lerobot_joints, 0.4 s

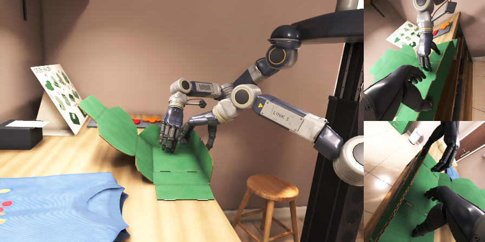R joints 58 52 -78 82 78 -66 -64, 522 -209 16, 18 -4 -98, 29 96 1, 93, tips 14 -7 124, 21 101 125, 4 101 125, -12 101 122, -28 101 104. L joints 25 41 -70 96 39 -60 1, 482 -57 66, 12 -15 -98, -59 79 -19, 62, tips 15 -10 125, 21 -87 125, 4 -86 125, -12 -87 122, -28 -89 109. Torso joints 554. Base. Camera 797 677 331, -32 -92 -23, -95 31 7
{"right_j1.pos": 58.1, "right_j2.pos": 52.0, "right_j3.pos": -78.0, "right_j4.pos": 81.7, "right_j5.pos": 77.9, "right_j6.pos": -65.8, "right_j7.pos": -63.7, "right_grip.pos": 97, "right_thumb_x.pos": 13.5, "right_thumb_y.pos": -6.9, "right_thumb_z.pos": 124.4, "right_index_x.pos": 20.7, "right_index_y.pos": 100.7, "right_index_z.pos": 125.4, "right_middle_x.pos": 4.3, "right_middle_y.pos": 101.2, "right_middle_z.pos": 125.4, "right_ring_x.pos": -12.3, "right_ring_y.pos": 101.5, "right_ring_z.pos": 121.7, "right_little_x.pos": -27.6, "right_little_y.pos": 100.8, "right_little_z.pos": 104.2, "left_j1.pos": 24.6, "left_j2.pos": 41.1, "left_j3.pos": -70.0, "left_j4.pos": 95.8, "left_j5.pos": 39.3, "left_j6.pos": -59.6, "left_j7.pos": 0.6, "left_grip.pos": 64, "left_thumb_x.pos": 15.4, "left_thumb_y.pos": -9.9, "left_thumb_z.pos": 124.8, "left_index_x.pos": 21.1, "left_index_y.pos": -86.8, "left_index_z.pos": 125.4, "left_middle_x.pos": 4.1, "left_middle_y.pos": -86.3, "left_middle_z.pos": 125.3, "left_ring_x.pos": -12.4, "left_ring_y.pos": -86.8, "left_ring_z.pos": 121.7, "left_little_x.pos": -27.7, "left_little_y.pos": -89.1, "left_little_z.pos": 109.3, "t1.pos": 554.2, "forward.pos": 0.0, "left.pos": 0.0, "turn_left.pos": 0.0}

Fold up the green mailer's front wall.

{"right_j1.pos": 57.2, "right_j2.pos": 52.2, "right_j3.pos": -78.9, "right_j4.pos": 81.0, "right_j5.pos": 76.7, "right_j6.pos": -66.1, "right_j7.pos": -63.3, "right_grip.pos": 97, "right_thumb_x.pos": 14.1, "right_thumb_y.pos": -8.4, "right_thumb_z.pos": 124.5, "right_index_x.pos": 25.5, "right_index_y.pos": 97.9, "right_index_z.pos": 126.2, "right_middle_x.pos": 4.3, "right_middle_y.pos": 101.7, "right_middle_z.pos": 125.3, "right_ring_x.pos": -12.3, "right_ring_y.pos": 101.9, "right_ring_z.pos": 121.6, "right_little_x.pos": -27.6, "right_little_y.pos": 101.2, "right_little_z.pos": 104.1, "left_j1.pos": 20.6, "left_j2.pos": 42.2, "left_j3.pos": -69.0, "left_j4.pos": 89.8, "left_j5.pos": 34.1, "left_j6.pos": -65.6, "left_j7.pos": 11.1, "left_grip.pos": 66, "left_thumb_x.pos": 13.4, "left_thumb_y.pos": -8.8, "left_thumb_z.pos": 124.9, "left_index_x.pos": 21.1, "left_index_y.pos": -86.9, "left_index_z.pos": 125.4, "left_middle_x.pos": 4.1, "left_middle_y.pos": -86.4, "left_middle_z.pos": 125.3, "left_ring_x.pos": -12.5, "left_ring_y.pos": -86.7, "left_ring_z.pos": 121.7, "left_little_x.pos": -27.7, "left_little_y.pos": -88.7, "left_little_z.pos": 109.2, "t1.pos": 554.0, "forward.pos": 0.0, "left.pos": 0.1, "turn_left.pos": 0.0}
